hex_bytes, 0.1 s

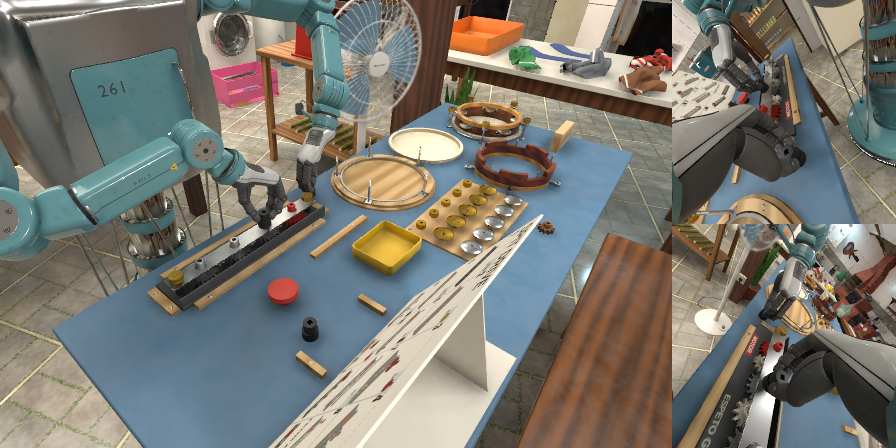R -142 490 679, 2 100 1, 81 -2 59, 14, tips 15 31 124, 23 60 125, 6 60 125. L -57 529 859, 0 100 0, 33 0 94, 16, tips 15 -32 124, 24 -63 125, 6 -61 125. Base. Camera 560, 1 60 80, 100 -1 0

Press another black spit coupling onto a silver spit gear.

8037FB81D800800800FF3800800800800800800800800800800800800800800800FF3800800800800800800800800800800800800
